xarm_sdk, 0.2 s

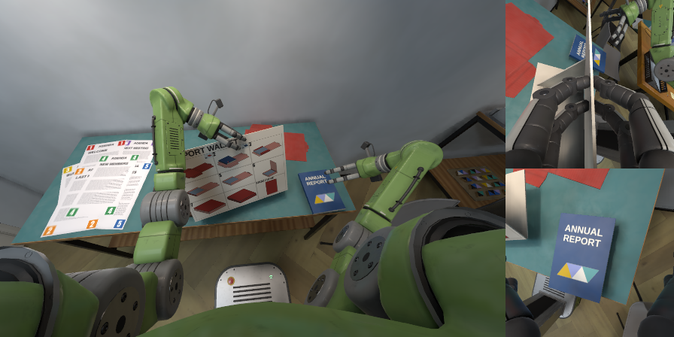R 453 -414 158, 36 33 -87, 28 -93 -24, 126, tips 18 -101 127, 18 102 129, -18 102 129, -18 -102 129. L 529 3 303, -16 -80 -57, -84 -19 51, 0, tips 18 7 146, 18 -5 145, -18 -5 145, -18 7 146. Base. Head -5 55. Camera 105 -7 743, 57 -5 -82, -9 -100 0
right.set_servo_cartesian([453.3, -414.0, 158.1, -164.9, -25.0, 10.0])
right.set_gripper_position(850)
right.move_thumb(18.4, -100.9, 127.2)
right.move_index(18.4, 101.7, 129.0)
right.move_middle(-18.4, 101.7, 129.0)
right.move_ring(-18.4, -101.7, 129.0)
left.set_servo_cartesian([529.4, 3.2, 302.5, 138.5, -40.1, -47.4])
left.set_gripper_position(0)
left.move_thumb(18.4, 7.1, 146.0)
left.move_index(18.4, -5.0, 145.2)
left.move_middle(-18.4, -5.4, 145.3)
left.move_ring(-18.4, 6.8, 145.8)
base.move(0.0, 0.0, 0.0)
head.move(-5.0, 55.0)

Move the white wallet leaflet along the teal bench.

right.set_servo_cartesian([453.4, -414.6, 157.7, -164.9, -25.0, 9.9])
right.move_thumb(18.4, -101.5, 127.1)
right.move_index(18.4, 102.0, 128.7)
right.move_middle(-18.4, 102.0, 128.7)
right.move_ring(-18.4, -102.0, 128.7)
left.set_servo_cartesian([545.9, 47.6, 305.4, 137.8, -39.4, -40.6])
left.move_thumb(18.4, -19.7, 129.4)
left.move_index(18.4, 30.4, 119.7)
left.move_middle(-18.4, 29.6, 119.7)
left.move_ring(-18.4, -29.4, 119.7)
base.move(-0.1, -0.1, 0.0)
head.move(-5.1, 54.9)
